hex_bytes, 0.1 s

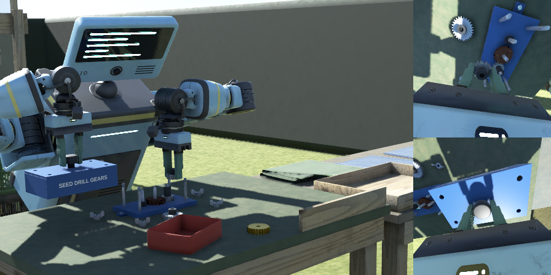R -357 311 1700, 0 100 2, -76 1 -65, 35. L -102 384 1853, 0 100 1, -66 -1 75, 34. Base. Camera 490, 0 15 99, 100 2 0

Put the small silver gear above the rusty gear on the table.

800800800800800800C567C175B865800800800C76800800800
